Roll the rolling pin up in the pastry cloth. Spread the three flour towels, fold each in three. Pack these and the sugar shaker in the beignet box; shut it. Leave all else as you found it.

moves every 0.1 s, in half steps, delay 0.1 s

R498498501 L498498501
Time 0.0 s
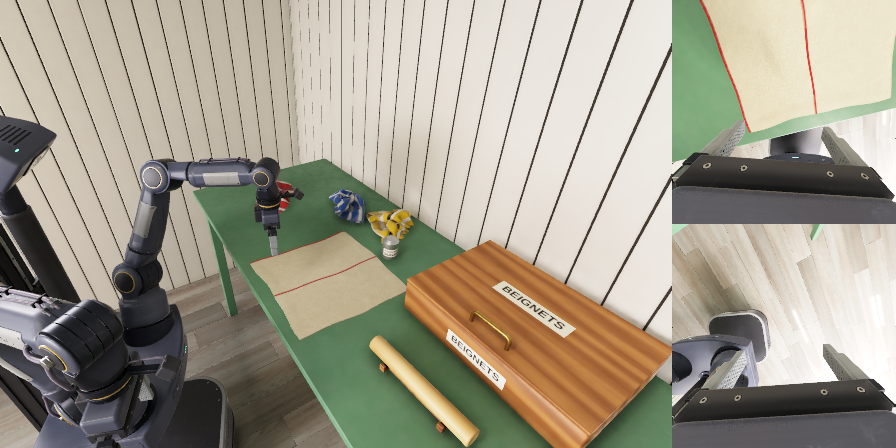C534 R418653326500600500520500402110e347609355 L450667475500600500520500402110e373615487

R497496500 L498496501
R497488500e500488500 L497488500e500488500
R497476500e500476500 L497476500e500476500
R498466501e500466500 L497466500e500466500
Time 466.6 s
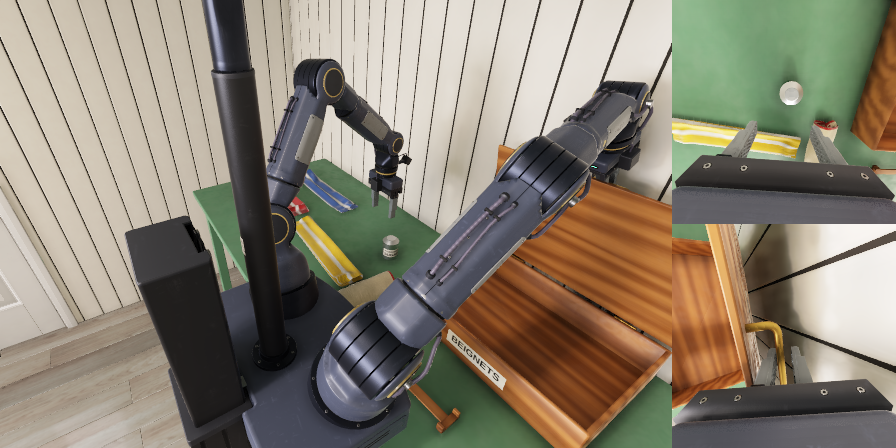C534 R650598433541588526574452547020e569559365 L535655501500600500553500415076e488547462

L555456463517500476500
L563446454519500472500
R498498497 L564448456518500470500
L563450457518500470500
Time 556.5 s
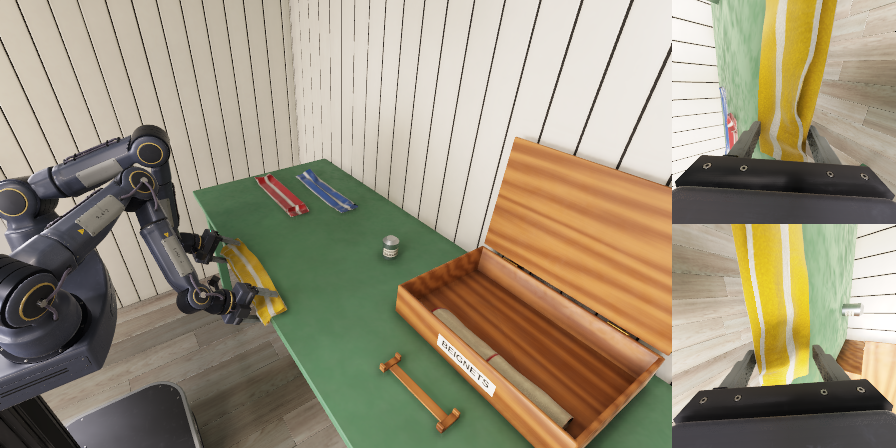C534 R448702443569558544549418531080e371607450 L406702509569557544451582470064e374590480

R496492498500500500492 L496492498
R495492496 L496492498500500500495
R495492496500500500492 L496492498
R495492496 L495492496500500500495
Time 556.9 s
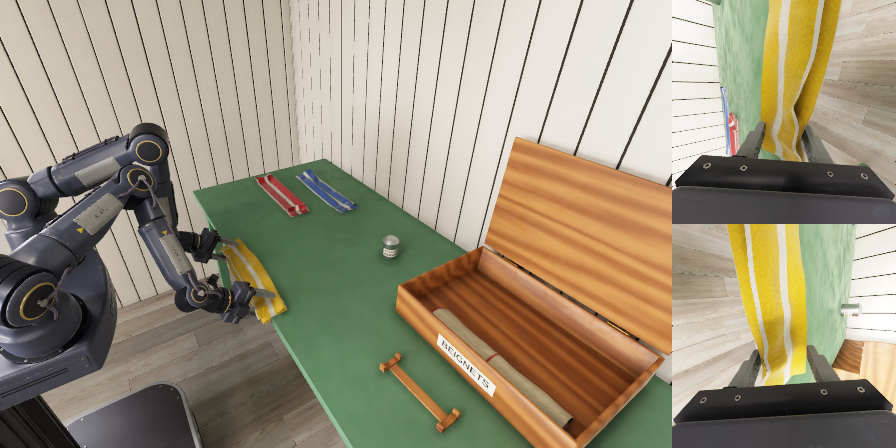C534 R447700442569558543549418531064e370606450 L405700508569557544451582470052e373589480

R498492497502500499492 L495492496
R498494497 L496494495500500500494
R496496498500500500494 L498496497
R496498498 L496498498500500500495
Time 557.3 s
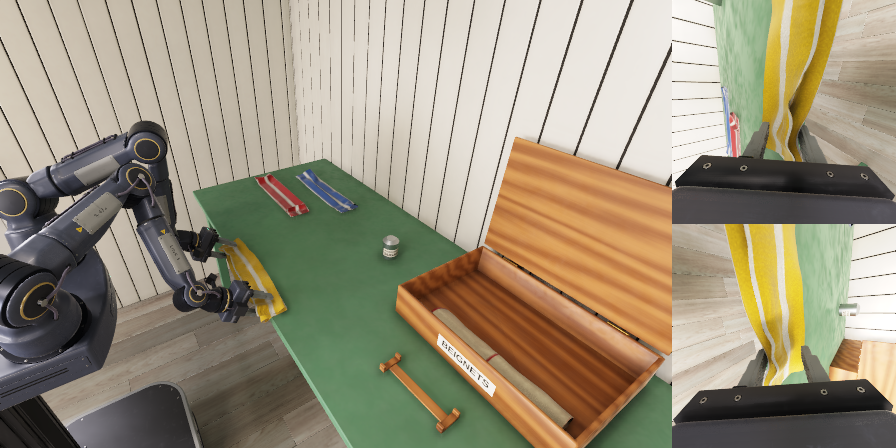C534 R446699442569557544549418530048e370605450 L405699508569558544451582469042e373588480

R496498498500500500494 L496496498
R495496496 L496496498500500500495
R495496496500500500495 L496496495
L496496495502500499494
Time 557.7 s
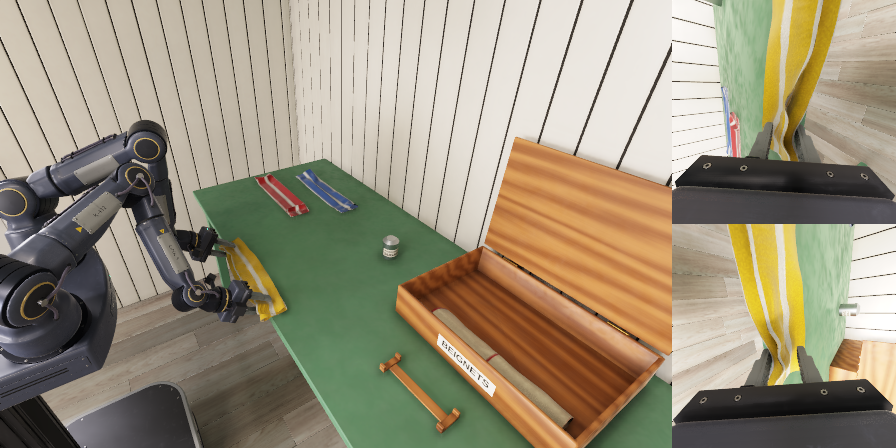C534 R445699442569557544549418530031e369604450 L404699508569558543451582469032e373587480

R498498497500500500495 L496496495502500499495
R496496495 L496498498500500500495
R495498496500500500495 L496500498
R496500498 L496500498500500500492
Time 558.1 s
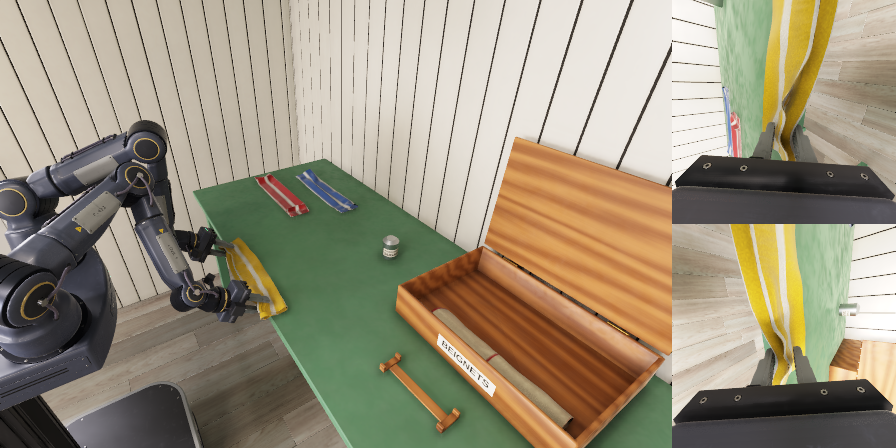C534 R445698441569558544549418530021e369604450 L404698507569557544451582470026e373587479

R496502498500500500494 L496500498
L496500498500500500493
R498502497500500500494 L496502498
R498502497 L498502497500500500494
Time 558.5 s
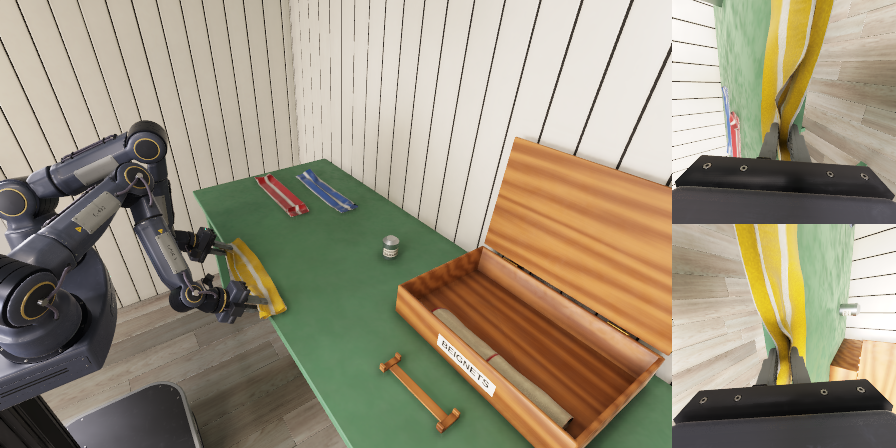C534 R444699441569558544549418531017e369604450 L403699507569558544451582470015e373587479

R496502498 L498502497
R496500498 L498500497500500500495
R496500498502500499494 L496500498
R496502498 L496500498
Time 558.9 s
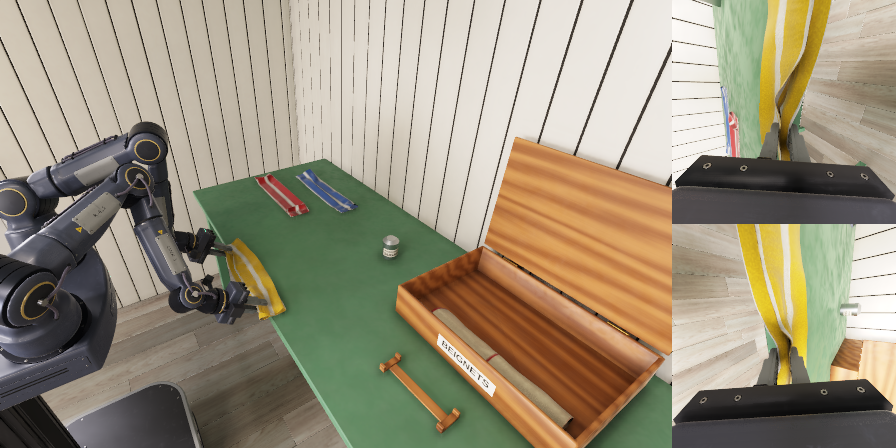C534 R444699441569558544549418530015e369605451 L403699507569558544451582469014e373588479

hold
L499500498
hold
L499498498
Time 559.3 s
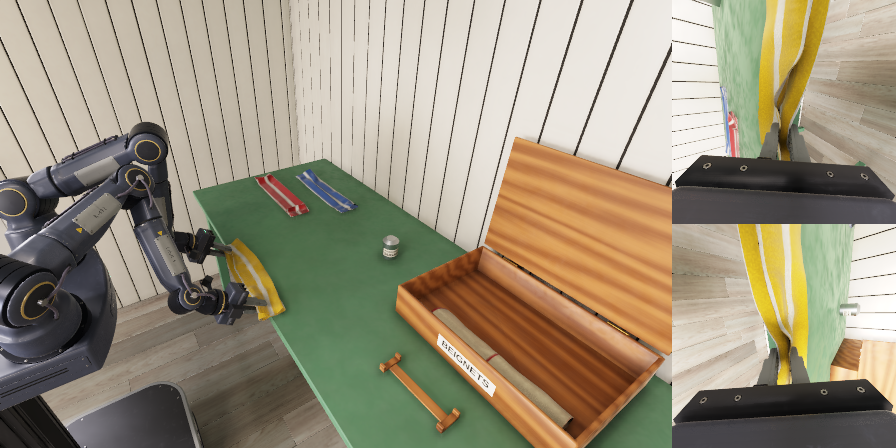C534 R444700441569557544548418530015e369606451 L402700506569558544451582469014e373589479

hold
hold
R500488497498500501500 L502488499
R502480499497500502500 L503478500498500501500
R503474500498500504500 L503476500498500504500
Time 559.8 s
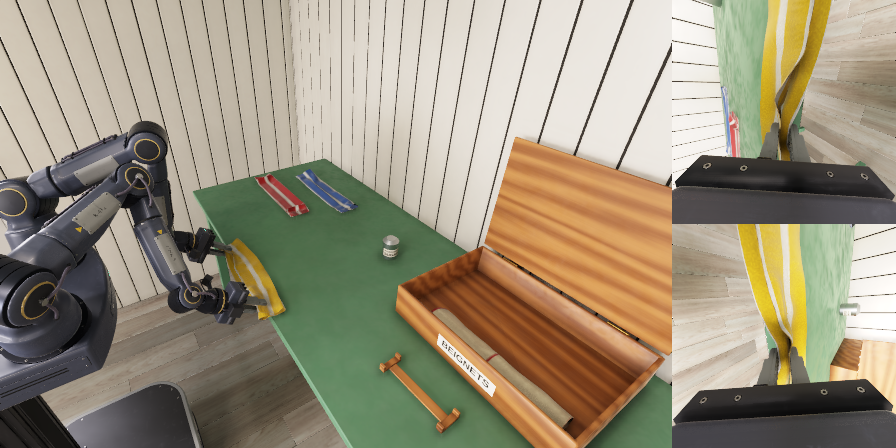C534 R444698440569558543549418531015e369605451 L403698507569558543451582469014e373588479

R503476500498500504500 L503476500498500504500
R504476502498500504500 L501476502498500504500
R505474504496500505500 L502474503496500505500
R506468505496500508500 L508468504495500506500
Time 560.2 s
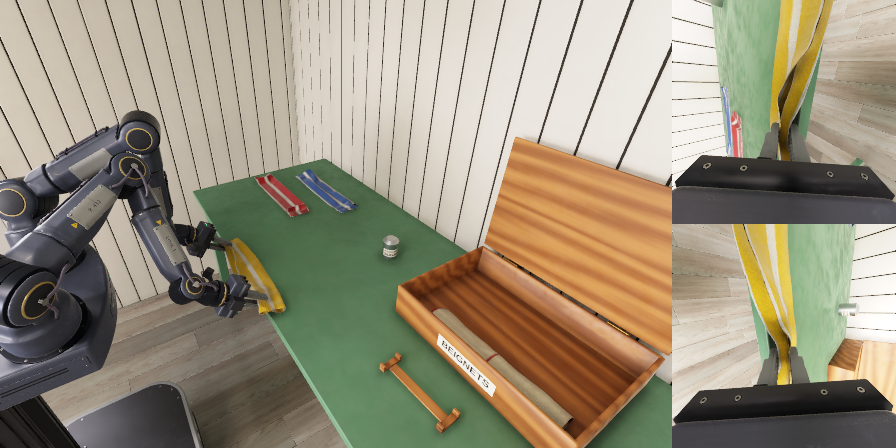C534 R445693441567561542552421532015e369598449 L403693507567561542448579468014e370581479

R509464506493500510500 L511464505494500509500
R512462506493500510500 L512462506494500512500
R512462506494500512500 L510462507492500513500
R512462506494500512500 L510460507491500511500
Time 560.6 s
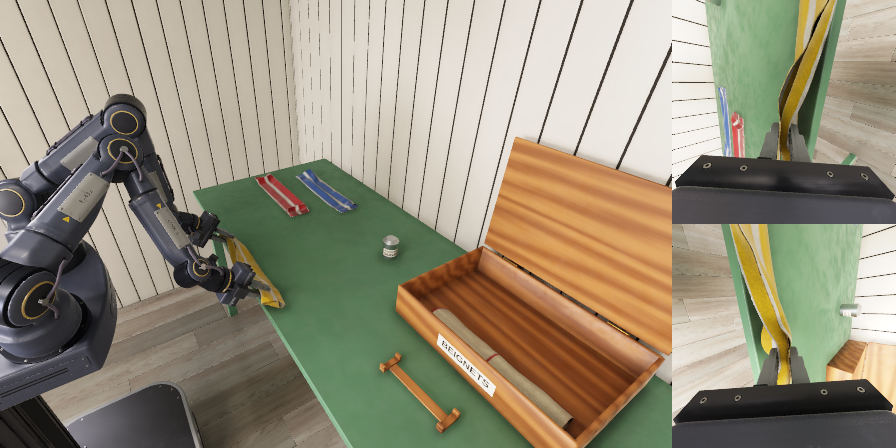C534 R447686443562568539557426536015e371585445 L406686509562568539442574464014e364570478

R509460506492500513500 L509460506493500510500
R509460506492500513500 L511460505494500512500
R511462505493500510500 L511462505494500512500
R507478503 L507478503
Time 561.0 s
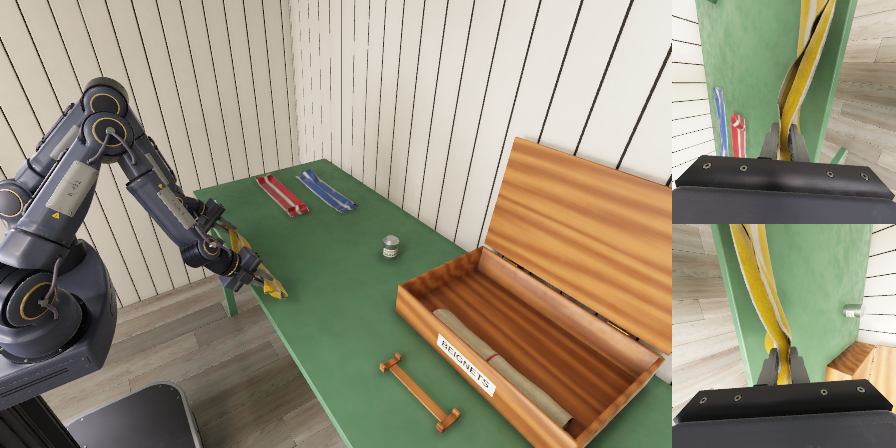C534 R450678444556575535564434540015e376569434 L408678510556575535436566460014e357560476

hold
hold
L497498500
hold
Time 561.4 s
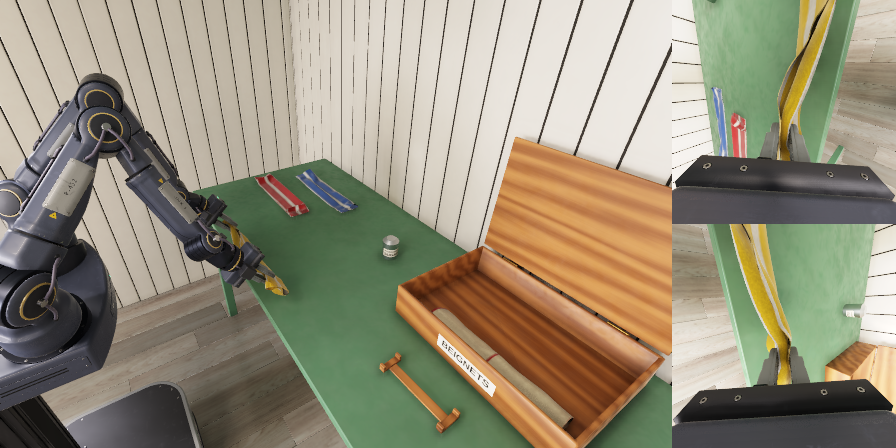C534 R450676445555576534565435541015e377564431 L409676511555577534435564459014e355557475

hold
R499498498
hold
hold
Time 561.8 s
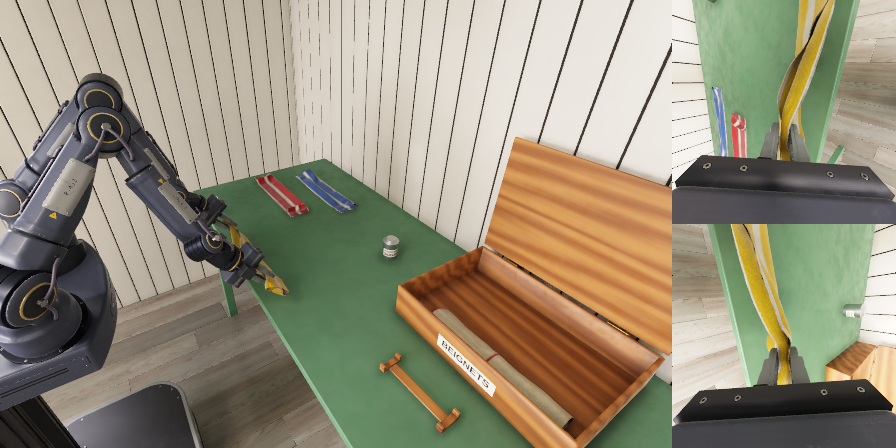C534 R450676445555576534565435541015e377565431 L409676511555576534435564459014e355557475

hold
hold
hold
hold
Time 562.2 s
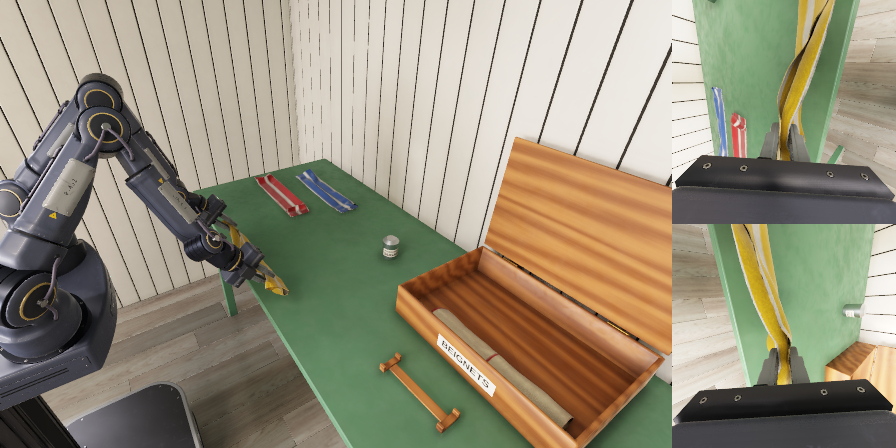C534 R450676445555576534565435541015e377564431 L409676511555576534435564459014e355557476

hold
hold
hold
R509476496500500503500 L509476496498500501500
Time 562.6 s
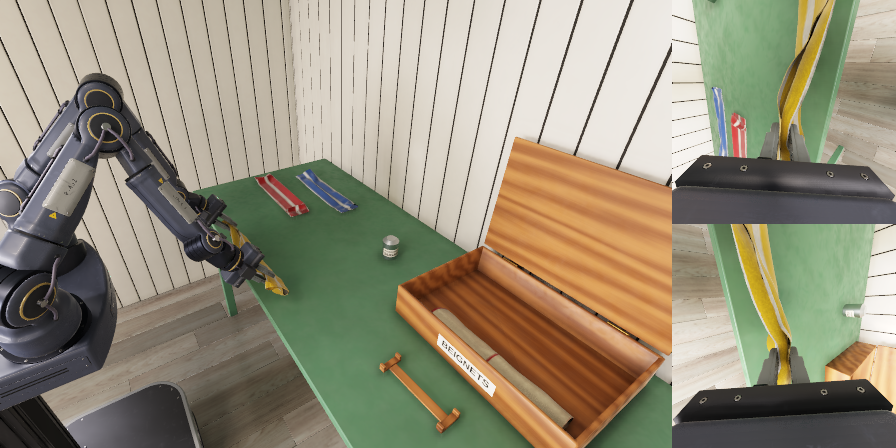C534 R450676445555576534565435541015e377564431 L409676511555576534435564459014e355557476

R521452492498500504500 L521452492498500504500
R526442488498500504500 L526442488498500504500
R526442488498500504500 L527442490498500504500
R526444491498500504500 L524444492498500504492
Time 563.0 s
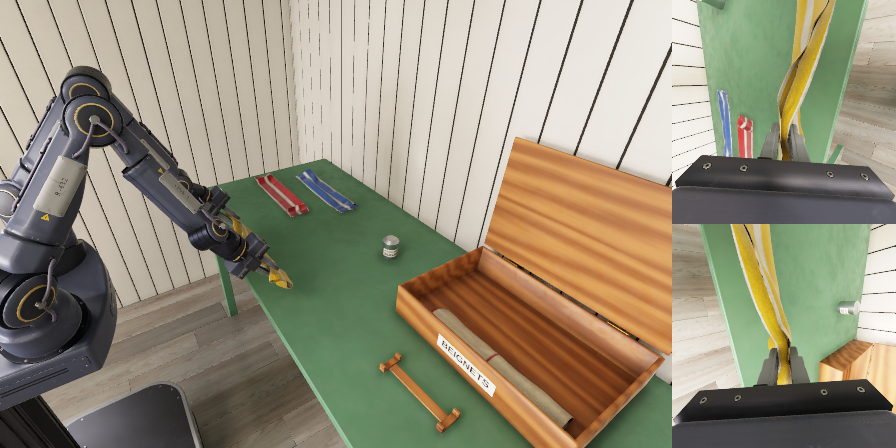C534 R455667443553578533566438542015e382556420 L413667509553578533434562458013e351552471

R525444490498500504500 L524444492498500504500
R526442491498500504500 L526442491
R526442491498500504500 L526444491498500504497
R527442490498500504500 L526444491498500504497
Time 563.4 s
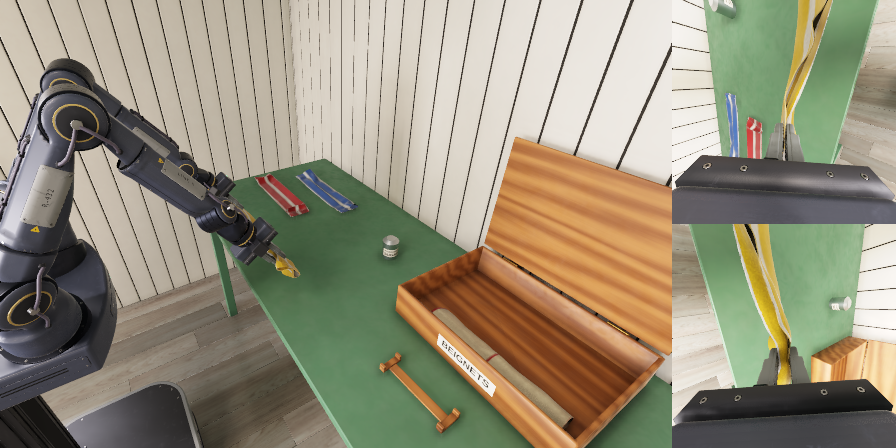C534 R461655441550580532568441543015e390546398 L419655507551580532432560458004e347548463

R523446491498500504500 L523446494498498504500
R512466496 L514466495
R500488500 L502488499500500500500
R497498502
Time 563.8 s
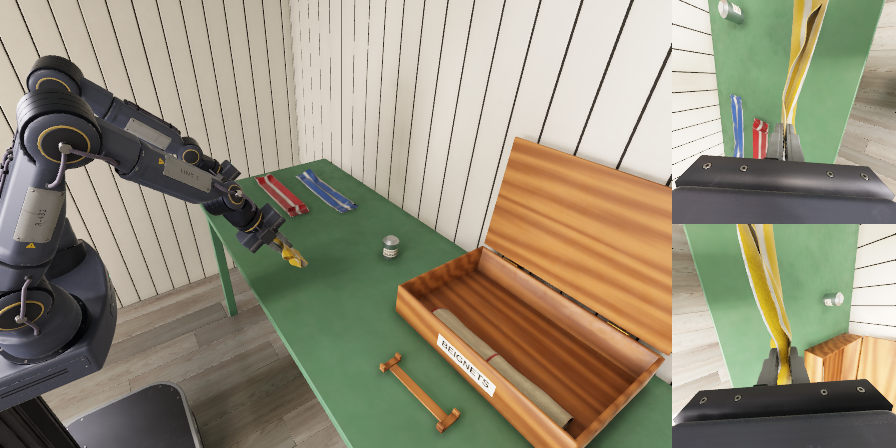C534 R465646439548582531569443543015e397545379 L424646506548582531431557456003e345545458

L497500500
hold
hold
hold
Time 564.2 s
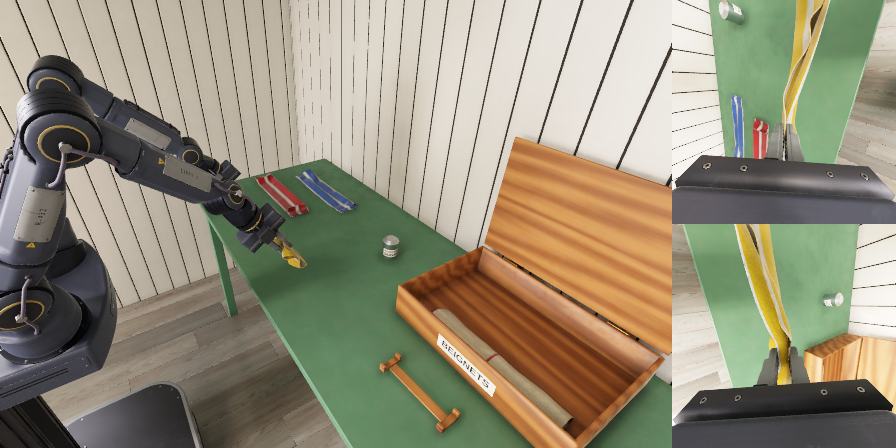C534 R465646440549582531569443543015e397545379 L423646506549582531431558457003e345545458

hold
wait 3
B501499500
B504496500
B508491500
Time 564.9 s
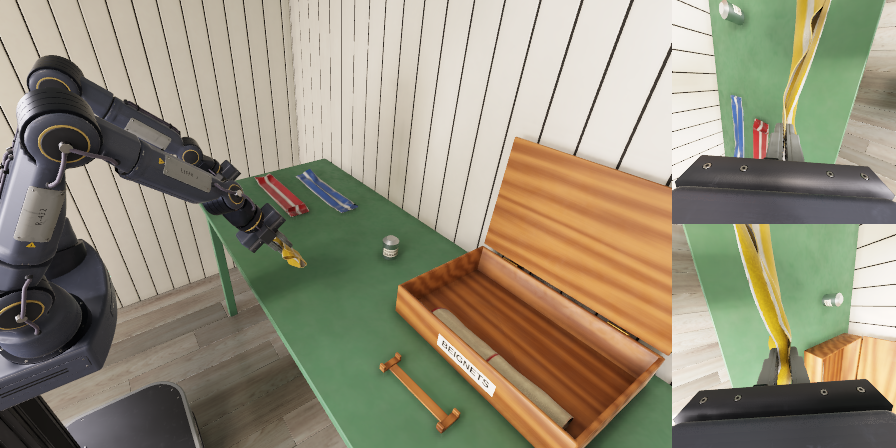C534 R465646440549582531569443544015e397545379 L424646506549582531431558457003e345545458

B512485500
B516481500
B520477500
B525472500
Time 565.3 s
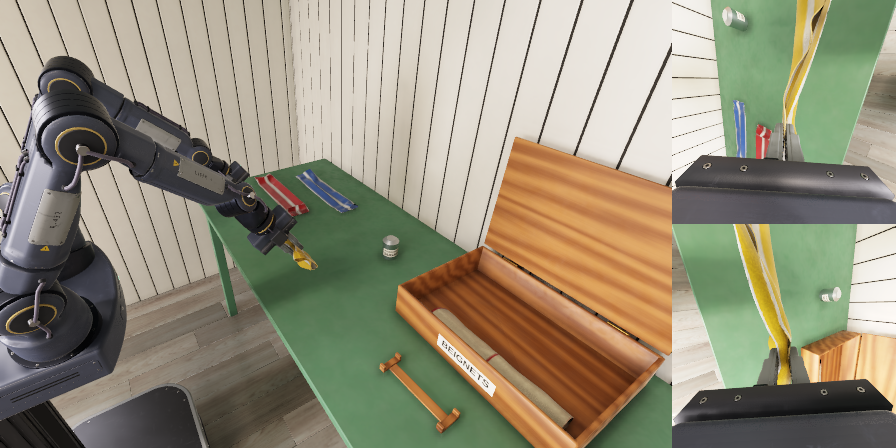C534 R476646436549582531569443544015e408545376 L434646503549582531431558457003e356546455

B528468500
B531464500
B534461501
B538456501
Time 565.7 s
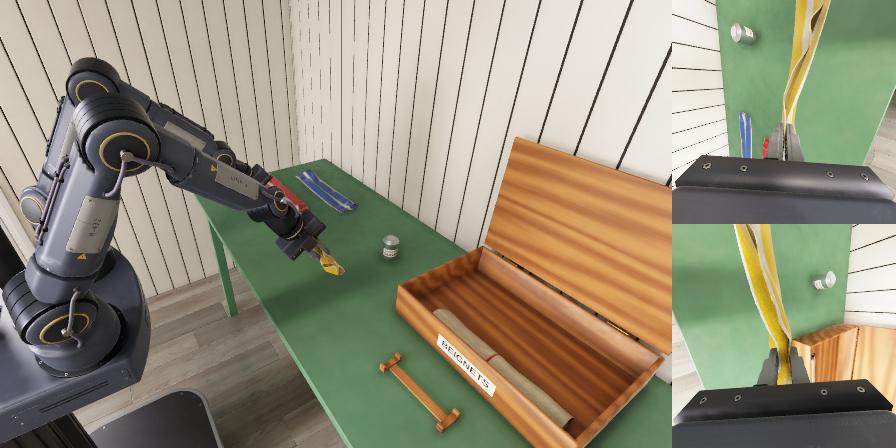C534 R492646432549582531569443544015e421545372 L451646498549582531431558456003e369546451

B539454500
B542451500
B544450500
B545448500
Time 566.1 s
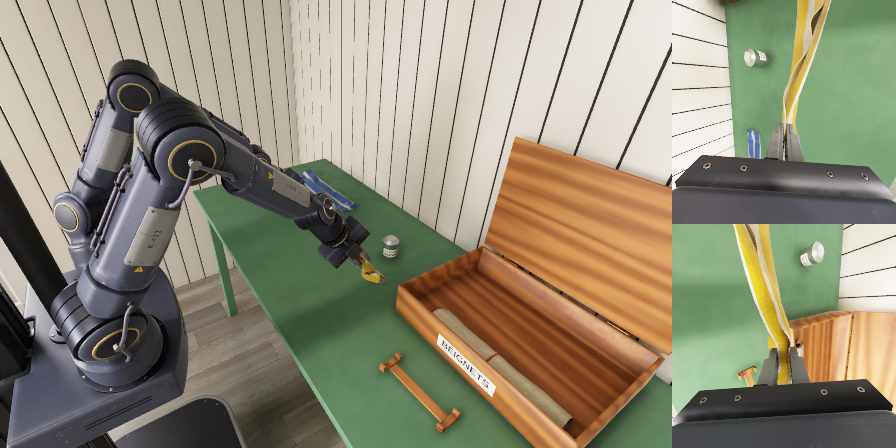C534 R518646424548582531569443544015e447545364 L477646490548582531431558456003e394546443

B547446500
L499498498 B548445501
B548445501
B548444500
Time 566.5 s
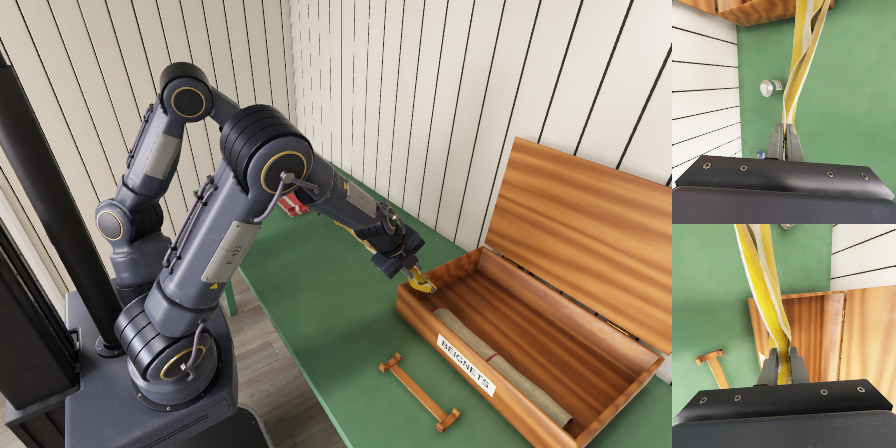C534 R548646415548582531569443544015e476545356 L506646482548582531431558456003e424545434

B547445500
B546447500
B547446501
B544449500
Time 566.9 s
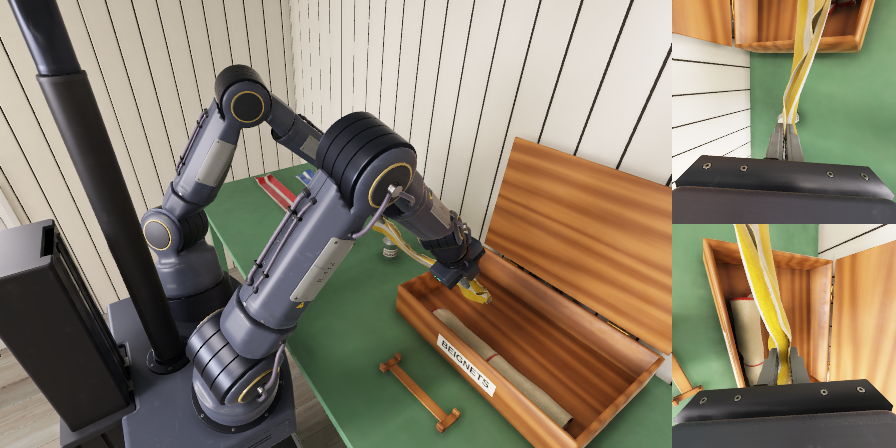C534 R578646406548582531569443544015e506545346 L536646472549582531431558456003e454545425

B543450500
B541453500
B539456501
B536459500
